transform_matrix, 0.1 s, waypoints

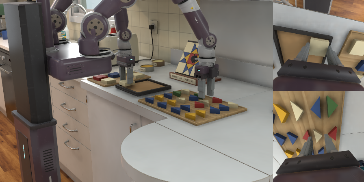R 453 -383 54, -1 0 -100, 100 4 -1, 41. L 355 64 47, 0 0 -100, 2 100 0, 57. Base. Camera -617 -1460 499, 54 80 -27, 82 -57 -4
right matrix: -0.044 0.999 -0.012 0.453 0.999 0.044 0.004 -0.383 0.004 -0.012 -1.000 0.054; gripper: 0.041
left matrix: -1.000 0.024 0.004 0.355 0.024 1.000 -0.003 0.064 -0.005 -0.003 -1.000 0.047; gripper: 0.057
base: 0.000 0.000 0.000

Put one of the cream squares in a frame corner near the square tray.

right matrix: -0.057 0.998 -0.008 0.454 0.998 0.057 0.003 -0.383 0.003 -0.008 -1.000 0.032
left matrix: -1.000 0.024 0.006 0.352 0.024 1.000 -0.003 0.067 -0.006 -0.003 -1.000 0.037; gripper: 0.054
base: 0.001 0.000 0.000
